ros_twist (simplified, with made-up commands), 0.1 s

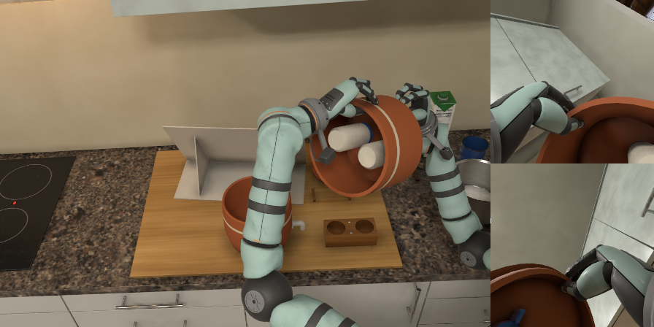R 458 -62 549, -7 94 34, 15 -33 93, 3, tips 11 29 104, 17 43 105, 4 47 102. L 446 26 593, 1 -84 -55, -10 55 -83, 1, tips 12 -30 105, 18 -43 105, 1 -44 105. Base. Camera -124 566 1127, 68 -32 -66, -48 -87 -7

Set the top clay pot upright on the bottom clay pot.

right_twist: {linear: {x: 0.003, y: -0.002, z: -0.004}, angular: {x: 0.00, y: 0.00, z: 0.00}}
right_gripper: {position: 0.000}
right_thumb: {thumb_x: 0.000, thumb_y: 0.000, thumb_z: 0.000}
right_index: {index_x: 0.000, index_y: 0.000, index_z: 0.000}
right_middle: {middle_x: 0.000, middle_y: 0.000, middle_z: 0.000}
left_twist: {linear: {x: 0.000, y: 0.000, z: 0.000}, angular: {x: 0.00, y: 0.00, z: 0.00}}
left_gripper: {position: 0.000}
left_thumb: {thumb_x: 0.000, thumb_y: 0.000, thumb_z: 0.000}
left_index: {index_x: 0.000, index_y: 0.000, index_z: 0.000}
left_middle: {middle_x: 0.000, middle_y: 0.000, middle_z: 0.000}
cmd_vel: {linear: {x: 0.000, y: 0.000}, angular: {z: 0.00}}
